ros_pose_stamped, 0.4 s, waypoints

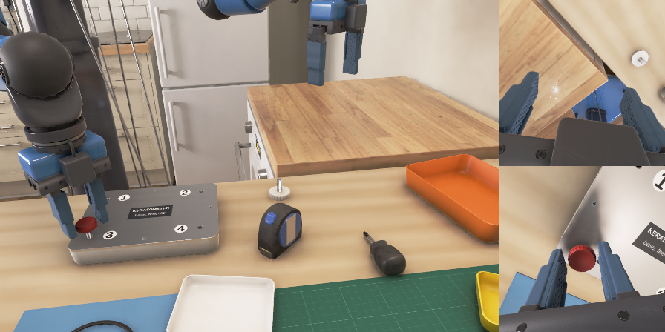R 494 -210 63, 0 0 -100, -8 100 0, 37. L 589 246 206, 0 0 -100, 0 -100 0, 94. Base. Camera 983 -314 371, -67 58 -47, 67 74 -4
right_pose: {position: {x: 0.4945, y: -0.2098, z: 0.0630}, orientation: {x: 0.041, y: -0.999, z: 0.000, w: 0.001}}
right_gripper: {position: 0.0370}
left_pose: {position: {x: 0.5888, y: 0.2456, z: 0.2056}, orientation: {x: -1.000, y: 0.000, z: 0.000, w: 0.000}}
left_gripper: {position: 0.0940}
base: {forward: 0.0000, left: 0.0000, turn_left: 0.000}

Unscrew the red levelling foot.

right_pose: {position: {x: 0.4948, y: -0.2098, z: 0.0635}, orientation: {x: -0.394, y: -0.919, z: 0.000, w: 0.001}}
left_pose: {position: {x: 0.5889, y: 0.2456, z: 0.2055}, orientation: {x: -1.000, y: 0.000, z: 0.000, w: 0.000}}
